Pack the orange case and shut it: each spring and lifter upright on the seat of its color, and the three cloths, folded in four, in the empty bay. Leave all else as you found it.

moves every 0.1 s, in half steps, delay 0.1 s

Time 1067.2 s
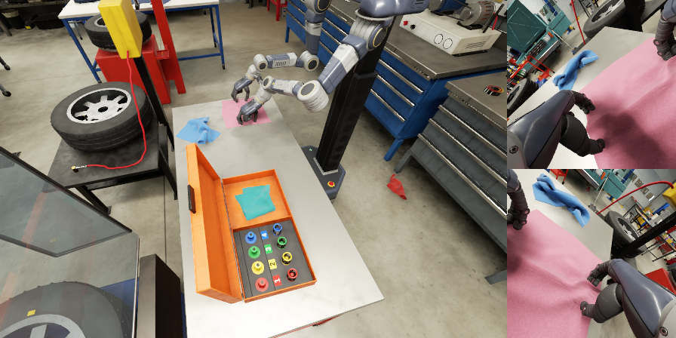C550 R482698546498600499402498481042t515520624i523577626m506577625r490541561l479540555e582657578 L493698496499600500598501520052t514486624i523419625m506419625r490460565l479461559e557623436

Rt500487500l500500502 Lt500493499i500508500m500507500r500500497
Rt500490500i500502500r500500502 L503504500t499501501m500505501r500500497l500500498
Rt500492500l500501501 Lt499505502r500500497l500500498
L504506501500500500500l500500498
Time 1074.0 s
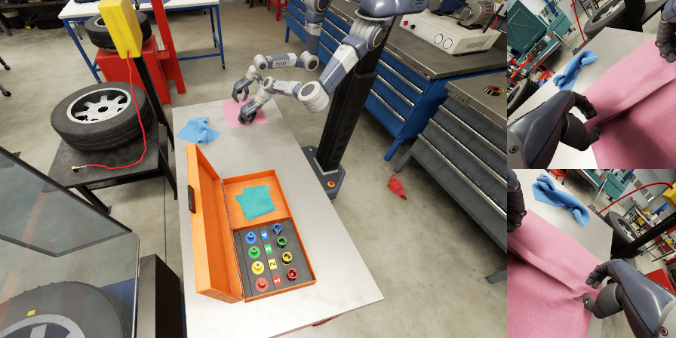C550 R482699545497600499402497481019t515533623i524568625m506568625r490540563l479540557e582657578 L493699496498600500598502520023t515469623i523431625m506431624r490459559l479460554e557623436

Lt500503501l500500502
Lr500500502
R504510501t500492502i500502501m500502501r500500501l500499501 Lt500505501r500500502
Rt500490502i500503501m500503501r500500502 Lt500506501r500502503l500500502
Rt500489501i500503500m500504500l500500501 Lt500507501i500498500r500502503l500500503
R504510501t500489501i500503500l500500501 Lt500507501m500499501r500501503l500500502
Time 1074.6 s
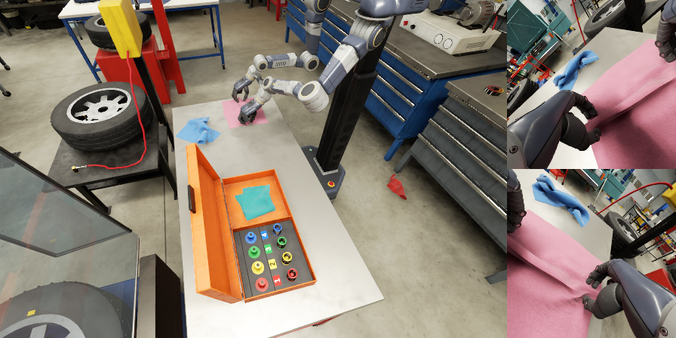C550 R482698545497600499402497481023t515531623i524569626m506569625r491540565l479539559e582657578 L493698496499600500598501520026t515471624i524431625m506430625r491460563l478460556e557623436

Rt500489501m500503500 Lt500507501l500500502
Rt500492502i500500501m500501500 Lt500502500r500499502l501501502
R506508502t500501501i500497500m500498500 Lt500496500i500502500m500502500r500499500l501501501
Rt501510499i499494499m500494499r500500497l500501498 Lt501490498i499505499m500504498r500499498l501500498
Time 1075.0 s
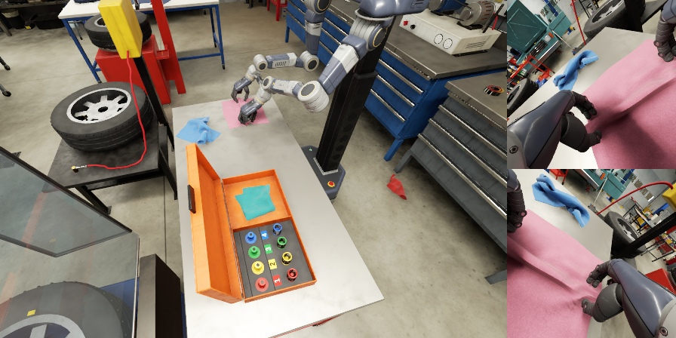C550 R482698545497600499402497481031t515525623i524571626m506572625r491540566l479539560e582657578 L493698496499600500598501520029t515474624i524429625m506430625r491460565l479460559e557623436

Rt502518495i499490497m500490497l501500497 Lt501484497i499508499m500507498
R502508501t502520494i499490497m500490497l501501497 Lt502482495i499509498m500508497r500500497
Rt501512496r500500497l501501498 Li499507498r499500497l500500498
Rt500506498i500496499m500495499l501500498 Lt501491497i500506499m500505499l500500498
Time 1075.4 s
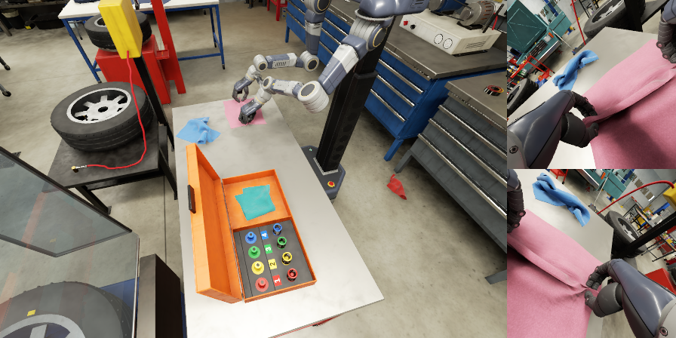C550 R482699545498600499402498480004t517542619i523561623m506562622r491540563l479540557e582657578 L493699496499600500598501520005t516458620i523438624m506438623r491459563l479460557e557623436

R504504501t500503500i500497500m500497500r499500497l500500498 Lt500498500i500503500r500500497l500500498
R504506501t500501501i500499501m500498501r499500497l500500498 L503502500t499501501i500501501m500501501r500499497l500499498
Rt500498502i500500501m500500501l500500498 Lt499503502i500500501l500499498
Rt500496502r500501497l500501498 L503504500t499504502m500499502r500499497l500499498
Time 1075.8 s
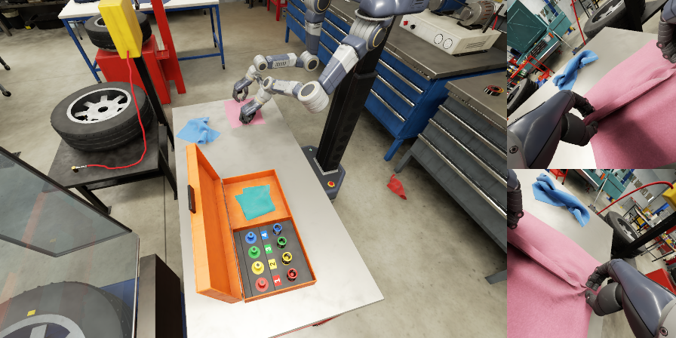C550 R482699545497600499402497481003t516542621i523560623m506560623r490540560l479540554e582657578 L493699496498600500598502520001t516457621i523441624m506440623r490459559l479459554e557623436

R504508501t500495502i501501501m500501501l500501498 Lt499505502i501499501r500499498l500499498
Rr500501499 Lr500499499l500500499
R504510501t499494502i501502501m500502501r500500502l501500501 Lt500505501i501498501m500498501r500501502l501501501
Rt499491503i501502502m500502502r500499506l500498505 Lt500506501r500501504l500501503
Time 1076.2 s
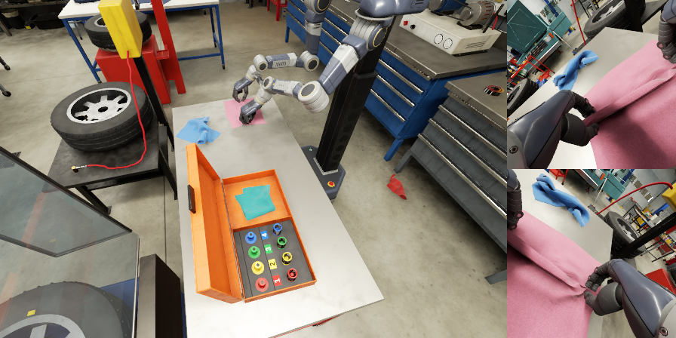C550 R482699545497600499402497481005t516540622i523560624m506560624r490541557l478541552e582657578 L493699496498600500598502520006t515461623i523441624m506440624r490458557l478459552e557623436

Rt499490503i501503502 Lt500506502r500501508l500501504
R504510501t499493502r500500506l500499506 Lt500503501i500497501l500501506
Rt500506499i499498499m500496499r500500502l501500502 Lt501493498i500502499m500503499r500500503l501501503
R503510502t501515495i499494498m500492497r500501498l501501499 Lt502485495i499506498m499507497r500500498l501500500
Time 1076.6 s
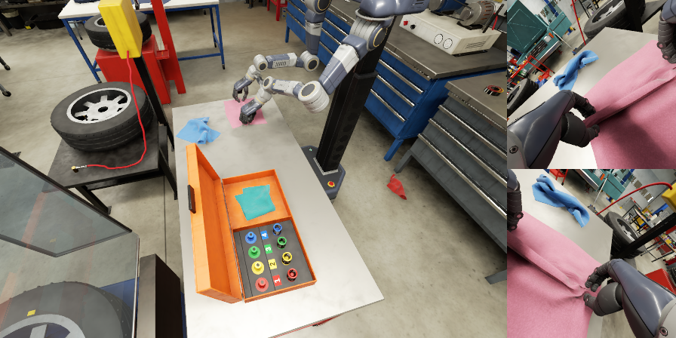C550 R482698545497600499402497481009t515537623i524560625m506561625r490540564l478539558e582657578 L493699496498600500598502520009t515464623i523440624m506439624r490460565l478460558e557623436

Rt502515495i499493498r500500497 L501504498t502480492i499509497m499510496l501500497
R503506502t502516493i499492497m499492496r500500497l501500497 Lr500500497
R506508502t502517493i499492497m499492496r500500497l500500498 Lt501485494i499507498m500506498r500500497l500500498
Rt502518492m499491496l500500498 L503504500i498508498l500500498
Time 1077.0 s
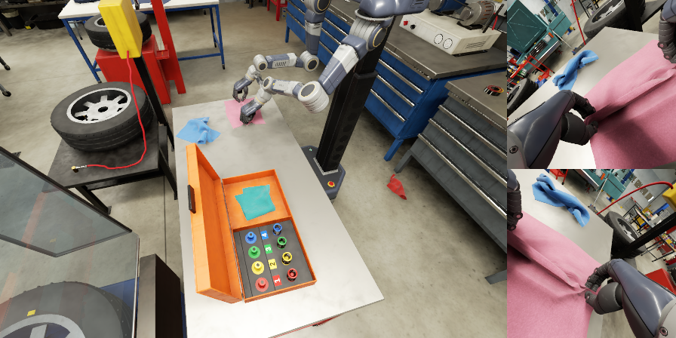C550 R482699545497600499402497480001t515542622i523558624m506558624r490540562l479540556e582657578 L493699496499600500598501520000t517457621i523443623m505445622r490460562l479460556e557624436

Ri498491497r500500497l500500498 Lm500506498r500500497l500499498
Rr500501497l500501498 Lt501484493i498509497m500507497l500499498
Rl500501498 Li499510497r500499497l500499498
Rl500501498 Ll500499498
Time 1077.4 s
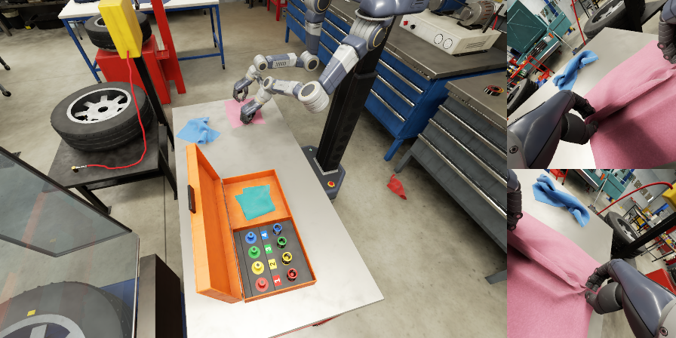C550 R482699545497600499402497480001t515542622i523558624m506558624r490541558l479540553e582657578 L493699496498600500598502520000t517456622i523443624m506445623r490460559l479459553e557624436

Rt503518492m500490496r499501498l500501498 Lt501483492
Lm499507497r499499499l500499499
Rr500501499 Lt501482492
Ri499490497r500501499 Lr499499499
L503504500r500499499
Rt502519492 Lm500506497
R503508502 Li498510496
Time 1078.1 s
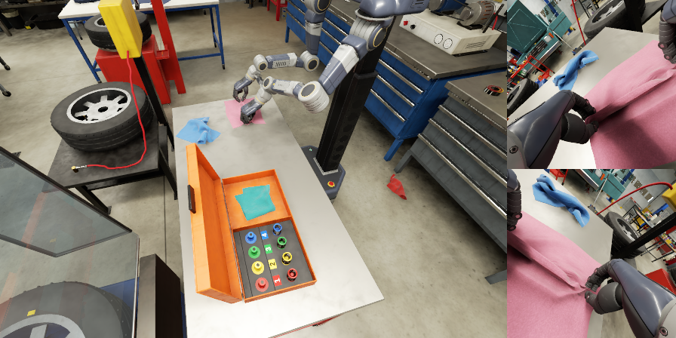C550 R482699545497600499402497480001t516542622i523558625m507558624r490543556l478542551e582657578 L493699496498600500598502520000t517456622i524443624m505447623r490457556l478458551e557624436

Ri499490496
Rm498490495
Rt502520491
R504506501
R503500500 L501496498
R501492498 L500488497
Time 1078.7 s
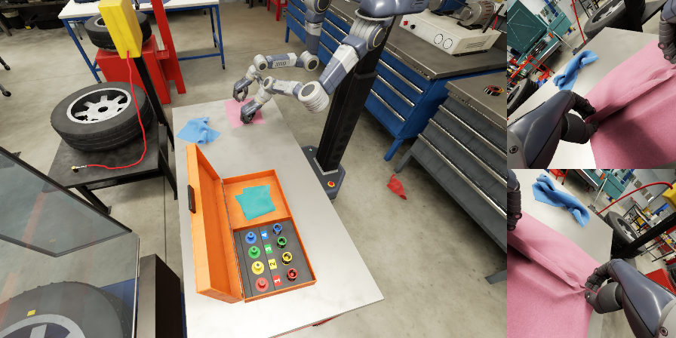C550 R482699545497600499402497481001t515542622i524558624m505558624r490543556l478542551e582657578 L493699496498600500598501520000t517456622i524443624m505447623r490457556l478458551e557624436

R498478496501500498500 L494476495
R495466493501500498500 L493466492
R493462492500500497500 L495464493
R492464491500500497500 L493464492498500499500
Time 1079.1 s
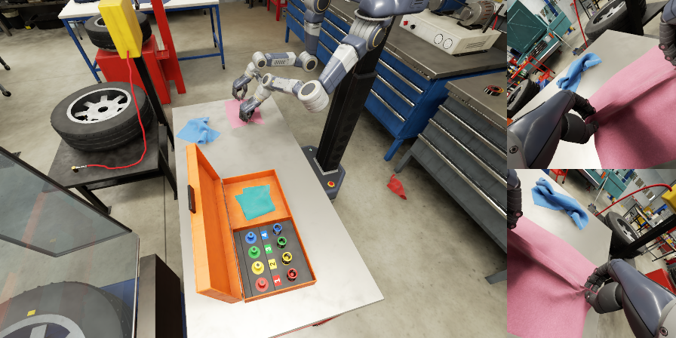C550 R481694544499600500402499481001t515542622i524558624m505558624r490543556l478542551e580657577 L492693495499600500598501520000t517456622i524443624m505447623r490457556l478458551e557622434

R491464493 L493464492e489476491
R492466494501500498500 L492464494
R494468495 L494468495
R497472495 L495474496501500498500
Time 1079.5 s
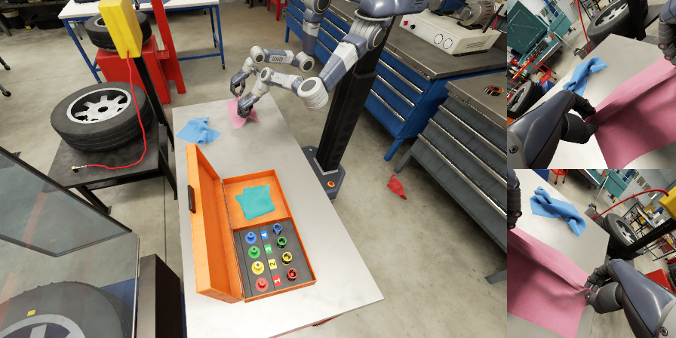C550 R479686543500600500402500481001t515542622i524558624m505558624r490543556l478542551e575657575 L490686493499600499598501520000t517456622i524443624m505447623r490457556l478458551e555617432

R497480495 L497480495
R497486498 L498486496
R500492500 L498492499
hold
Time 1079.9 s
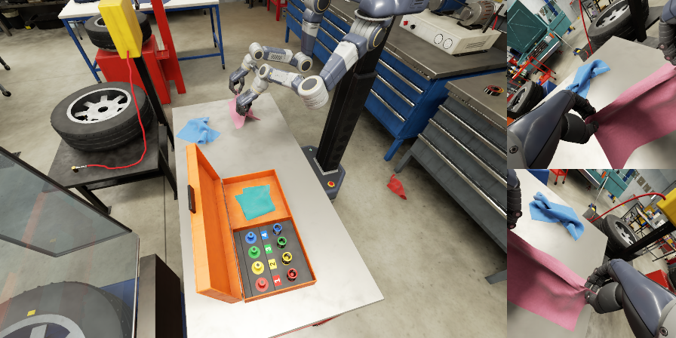C550 R478682542500600500402501481001t515542622i524558624m505558624r490543556l478542551e572657574 L489682492500600500598500520000t517456622i524443624m505447623r490457556l478458551e555615431

hold
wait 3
L504500501
hold
hold
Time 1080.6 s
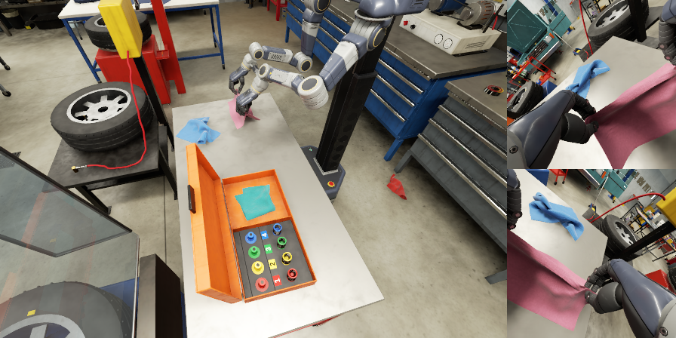C550 R478682542500600500402500481001t515542622i524558624m505558624r490543556l478542551e572657574 L489682492500600500598500520000t517456622i524443624m505447623r490457556l478458551e555615431

hold
R500488497500498500500 L500488497
R498476493 L501476493
R496464489500498500500 L499464489e498478486
R497456485500496500500 L497458485e498472483
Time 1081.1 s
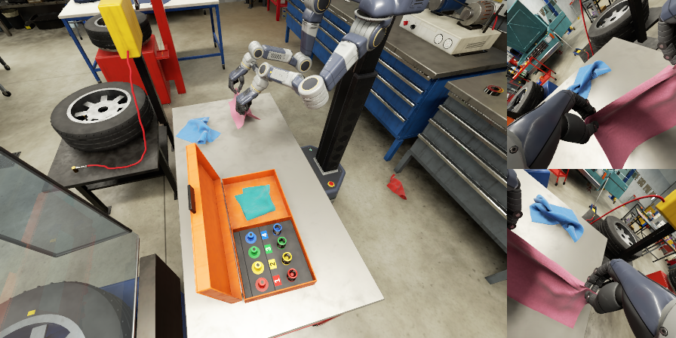C550 R478680541500600500402500480001t515542622i524558624m505558624r490543556l478542551e571657573 L489680492500600500598500520000t517456622i524443624m505447623r490457556l478458551e555614430

R496456479500494500500 L496456479e503474480
R495460474 L498460473e510480477
R495464468500496500500 L499464469e514480475
R494466465499494502500 L498468463e515478474
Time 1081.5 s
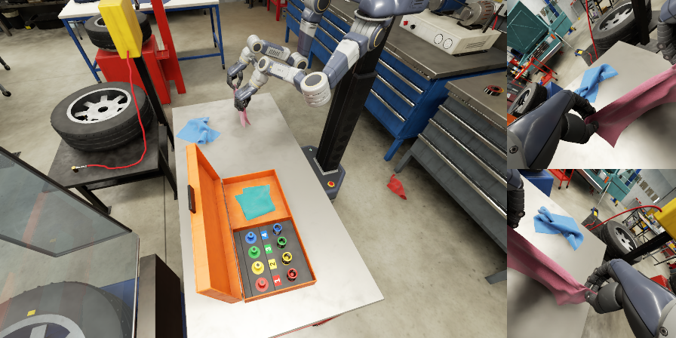C550 R476671537500600500403501477001t515542622i524558624m505558624r490543556l478542551e565656571 L488671487500600500598500520000t517456622i524443624m505447623r490457556l478458551e556609426

R495470461499494502500 L498472460e518480474
R495476461500494500500 L498474460e520484475
R496480464500494500500 L500478464e519486479
R498482470 L501482470e516488482
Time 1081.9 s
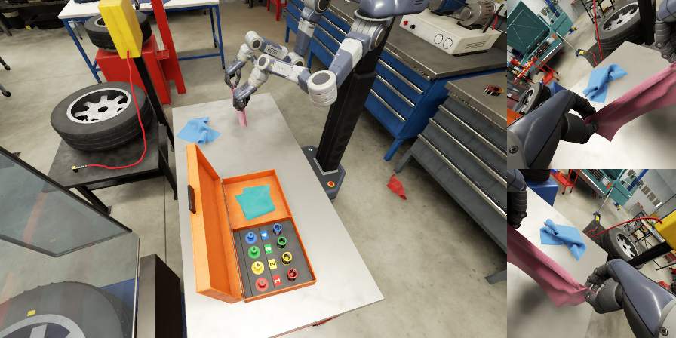C550 R475665528500600500404500473001t515542622i524558625m505558624r490543556l478542551e558654567 L487665479500600500598500520000t517456622i524443624m505447623r490457556l478458551e560605420

R499484479500498500500 L500486480e511488486
R501490486500498500500 L501490486
R501494493 L501494493
hold
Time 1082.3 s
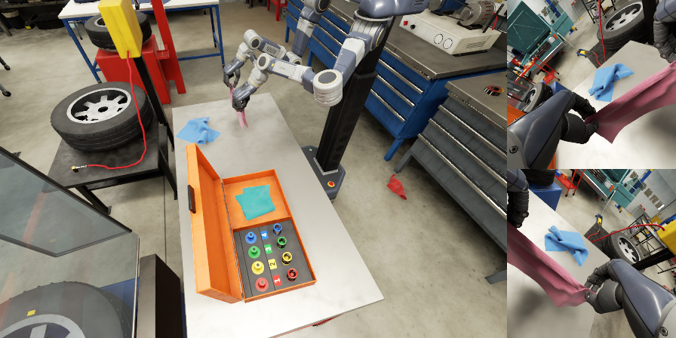C550 R474662523500600500404500471001t516542622i524558625m505558624r490543556l478542551e555652565 L487662473500600500598500520000t517456622i524443624m505447623r490457556l478458551e562602417

hold
hold
hold
hold
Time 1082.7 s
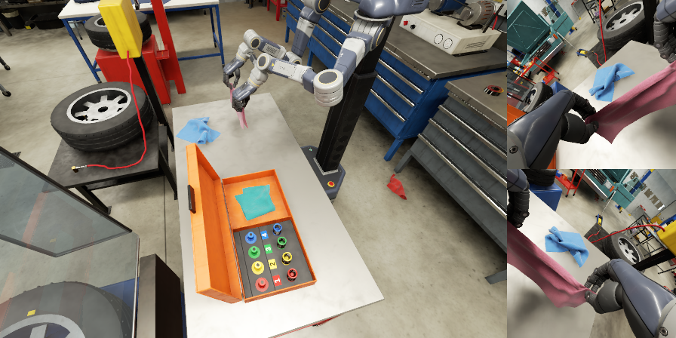C550 R474661522500600500404500470001t516542622i524558625m505558624r490543556l478542551e555652564 L486662473500600500598500520000t517456622i524443624m505447623r490457556l478458551e563602417

hold
R502500504
hold
hold
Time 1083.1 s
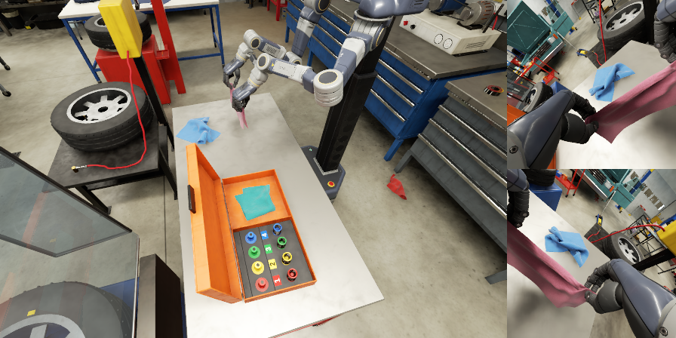C550 R474662523500600500404500470001t516542622i524558625m505558624r490543556l478542551e555652565 L486662473500600500598500520000t517456622i524443624m505447623r490457556l478458551e563602417

R502498501
hold
hold
hold
R502508501 L502508501
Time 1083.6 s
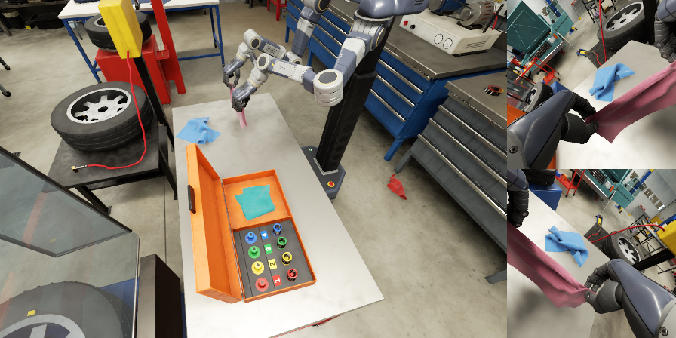C550 R474662523500600500404500470001t516542622i524558625m505558624r490543556l478542551e555652565 L486662473500600500598500520000t517456622i524443624m505447623r490457556l478458551e563602417

R502518501 L502518501502500501500
R502530501 L502528501
R503536502 L504536501
R510538503498498503500 L512538504499500504500
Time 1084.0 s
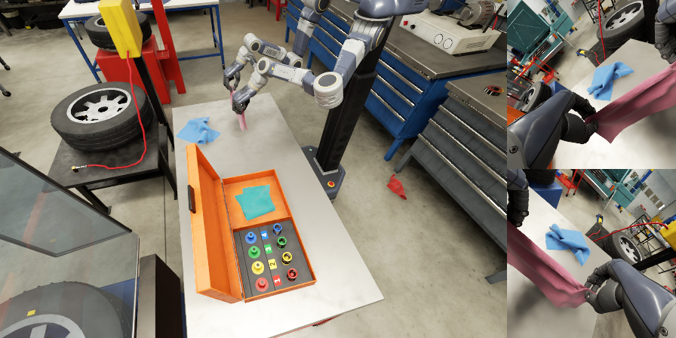C550 R474667523500600500404500470001t516542622i524558625m505558624r490543556l478542551e557653565 L486666473500600500598500520000t517456622i524443624m505447623r490457556l478458551e563605418

R519536505497498508500 L519536505498500509500
R527532508496500512500 L525532507497500510500e520526498
R529528508496500512500 L528530509497500513500e521524499
R531528509496500512500 L531528509497500513500
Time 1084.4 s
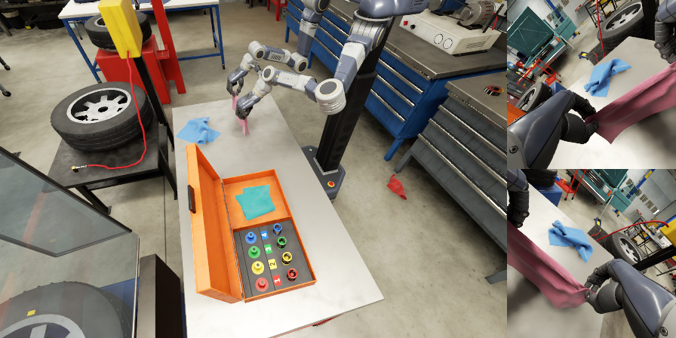C550 R478674524494600498405494470001t516542622i524558625m505558624r490543556l478542551e565656570 L490674474494600499598507520000t517456622i524443624m505447623r490457556l478458551e567611418

R531528509496500512500 L531528509497500513500
R533528510496500512500 L532528507497500510500
R534526509496500512500 L534526509497500510500
R534526509497500513500 L534526509497500513500
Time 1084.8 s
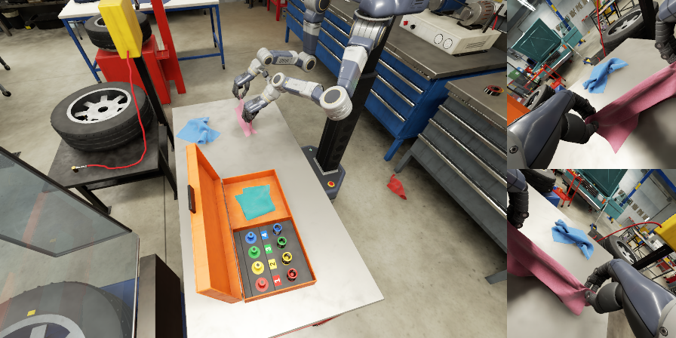C550 R484680525485599495406484470001t516542622i524558625m505558624r490543556l478542551e577657576 L496681475485599497597516519000t517456622i524443624m505447623r490457556l478458551e573618418

R533526510496500512500 L533526510497500513500
R533526510496500512500 L534526509497500513500
R533526510496500512500 L534526509497500513500e528522504
R535526510496500512500 L535524510499500512500
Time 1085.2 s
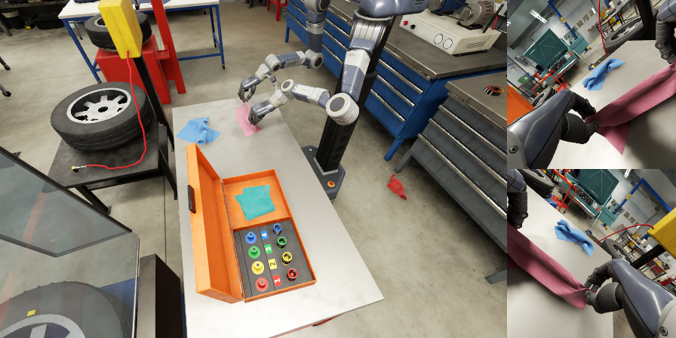C550 R490686527476597492408475471001t516542622i524559625m505558624r490543556l478542551e589656583 L503686477475597496595526519000t517456622i524443624m505447623r490457556l478458551e581625419

R535524510497500513500 L535524510496500512500
R535524510497502513500 L535524510496500512500
R534524511495502513500 L534524509497500513500
R531522509496500512500 L531520509499500512500
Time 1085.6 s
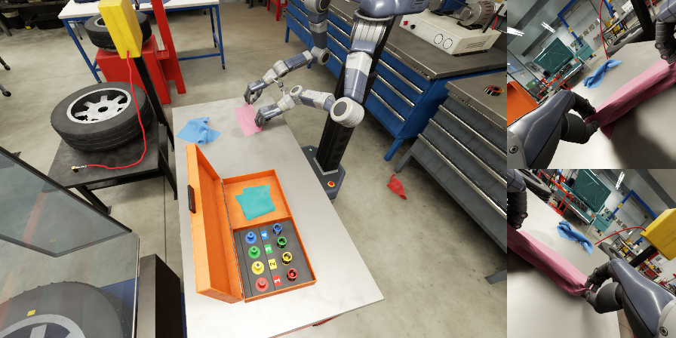C550 R498691529467594490410465472001t516543622i524559625m505558624r490543556l478542551e599654589 L510692479466594493592535518000t517456622i524443624m505447623r490457556l478458551e587630420

R527516508 L527516508498500509500
R521510506499500504500 L521512506
R515506504 L515506504499500502500
R508504503499500502500 L509502502499500502500
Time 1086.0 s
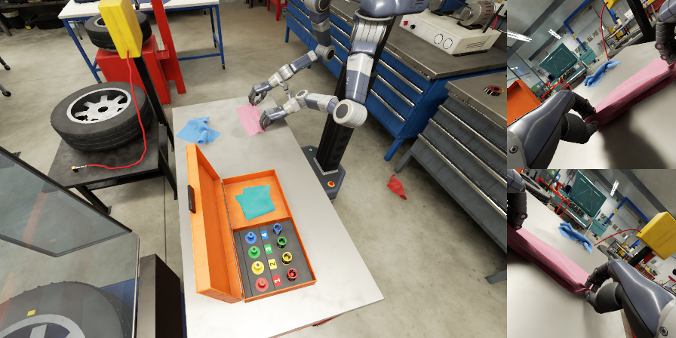C550 R503695530462592488412460473001t516543622i524559625m505558624r490543556l478542551e607651591 L515695480461592493590540518000t517456622i524443624m505447623r490457556l478458551e590632422

hold
R502500501
hold
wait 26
R498488499 L497488500
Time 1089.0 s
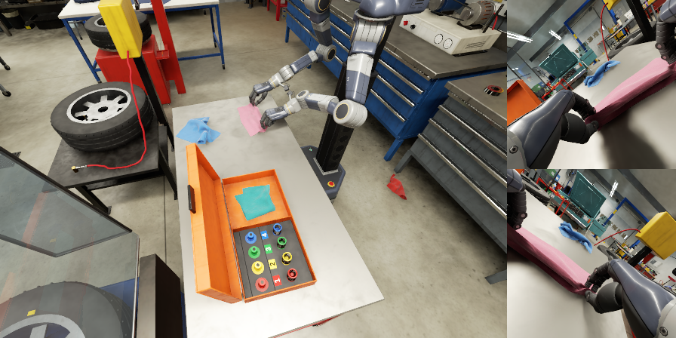C550 R503695530462592488413460473001t516543622i524559625m505558624r490543556l478542551e608650591 L515695480460591492590541518000t517456622i524443624m505447623r490457556l478458551e591633422

R494474498 L493474499
R487462497 L487462497
R480456497502500501500 L482456496
R477454494 L477454494
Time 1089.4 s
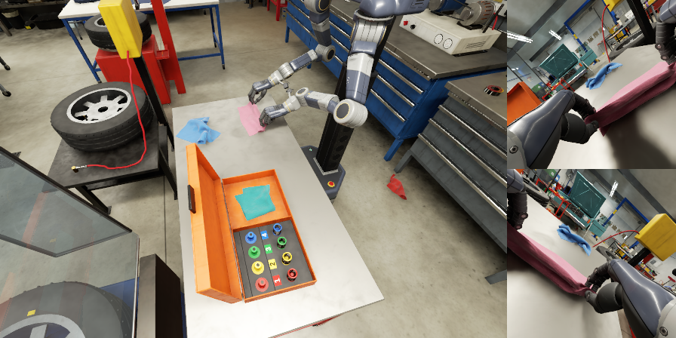C550 R501690530462592488413460473001t516543622i524559625m505558624r490543556l478542551e606651591 L514690480460591492590541518000t517456622i524443624m505447623r490457556l478458551e590631421

R472456493 L472456493e485484490
R468460493 L469458491e482484491
R466462491 L466462491e482486494
R463464492499500502500 L463464492e481486495
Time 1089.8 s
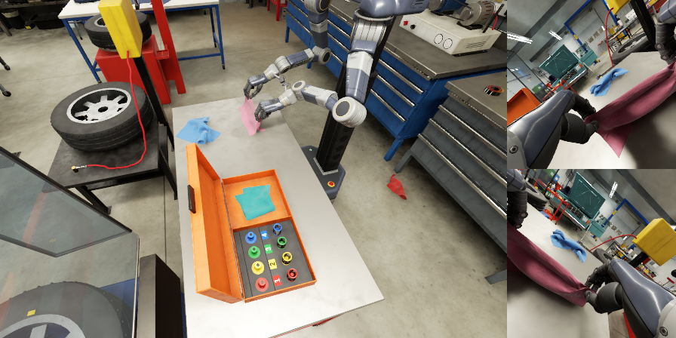C550 R495681528461592488413460472001t516543622i524559625m505558624r490543556l478542551e600654589 L507681478460591492590540518000t517456622i524443624m505447623r490457556l478458551e587628419

R462466490 L462466490e480486497
R459472491 L459472488e478486498
R455478490 L456478488e477486500
R453484489 L453484489e476488502
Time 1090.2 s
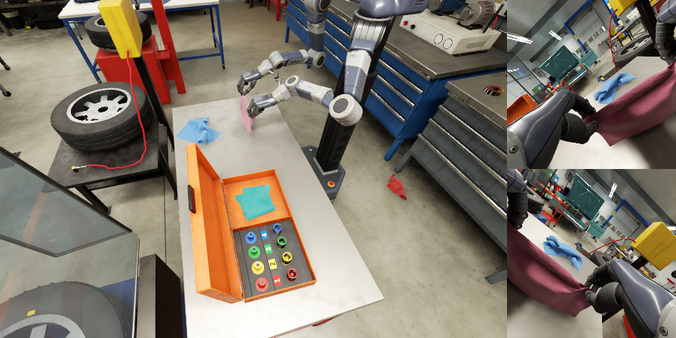C550 R486674526461591488413459473001t516543622i524559625m505558624r490543556l478542551e591656584 L499674476460591492590540518000t517456622i524443624m505447623r490457556l478458551e583625418

R453488489 L453488489e475490503
R453490489 L451490487e474490505
R453492489 L451490487e474488505
R457494490 L459492491e475488506
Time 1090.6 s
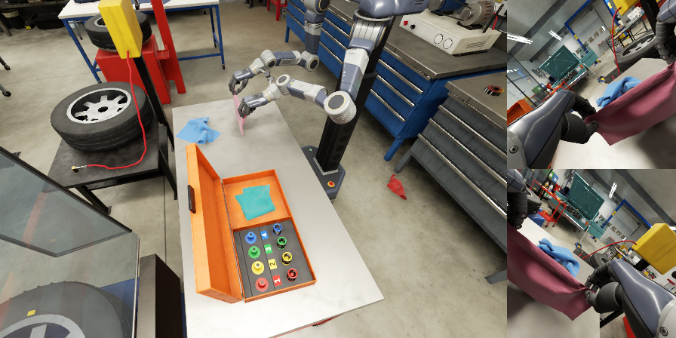C550 R475671523461591488413459473001t516543622i524559625m505558624r490543556l478542551e581657578 L488672473460591492590540518000t517456622i524443624m505447623r490457556l478458551e577622418

R465494493 L466494491e479490504
R475494496 L475496493e485494503
R484496498 L482496496e488494503
R491496498 L491496498
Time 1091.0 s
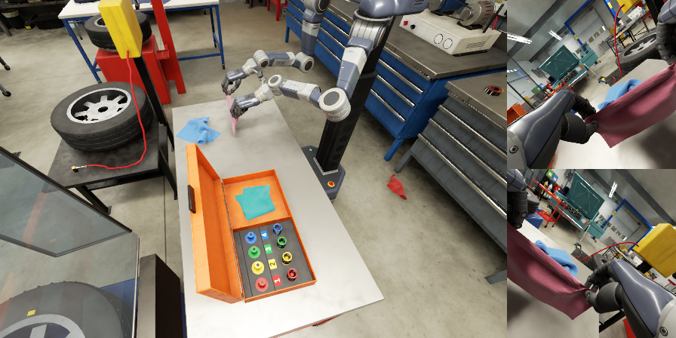C550 R467671521461591488413459473001t516543622i524559625m505558624r490543556l478542551e574657574 L479671471460591492590540518000t517456622i524443624m505447623r490457556l478458551e573620419

hold
hold
hold
hold
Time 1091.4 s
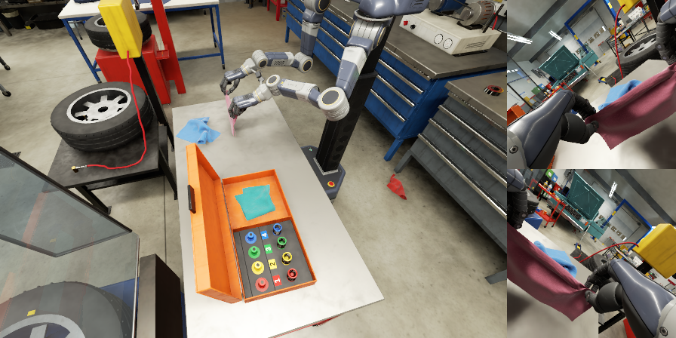C550 R465670521461591488413459473001t516543622i524559625m505558624r490543556l478542551e572657574 L478670471460591492590541518000t517456622i524443624m505447623r490457556l478458551e572620419

hold
hold
hold
hold
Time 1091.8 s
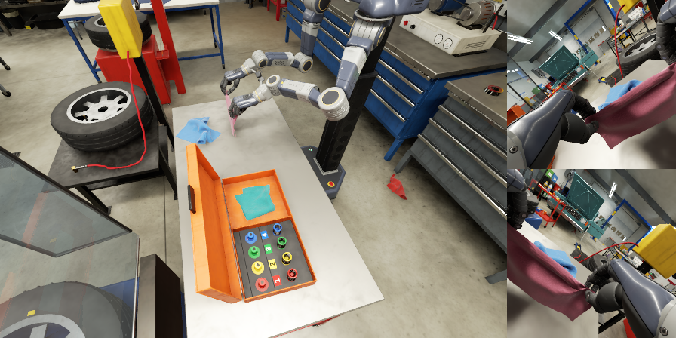C550 R466670521461591488413459473001t516543622i524559625m505558624r490543556l478542551e572657574 L478670471460591492590541518000t517456622i524443624m505447623r490457556l478458551e572620419

hold
hold
hold
hold
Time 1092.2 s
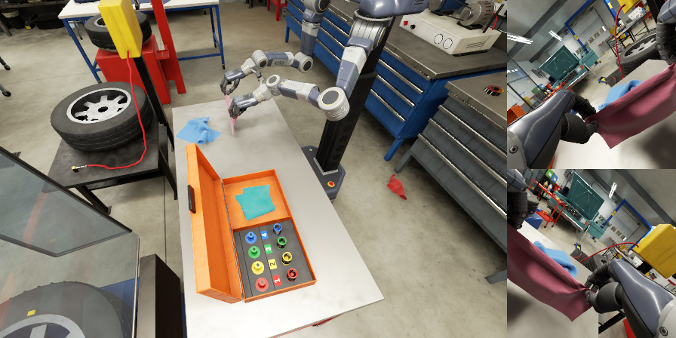C550 R466670521461591488413459473001t516543622i524559625m505558624r490543556l478542551e572657574 L478670471460591492590541518000t517456622i524443624m505447623r490457556l478458551e572620419

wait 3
R508508503 L509508502500500503500
R515518504499500502500 L515518504
R525522507 L525522507
R533524510500500503500 L533522510499498502500
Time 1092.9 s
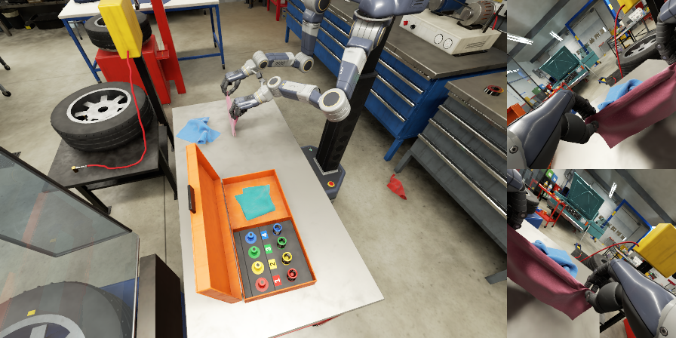C550 R467672521461591488413459473001t516543622i524559625m505558624r490543556l478542551e574657574 L479672471459591492589542518000t517456622i524443624m505447623r490457556l478458551e574622420

R539520512 L539520512
R541518512 L541518512e521514499
R543518510 L543518510e520510498
R541520509 L541518509e521512499
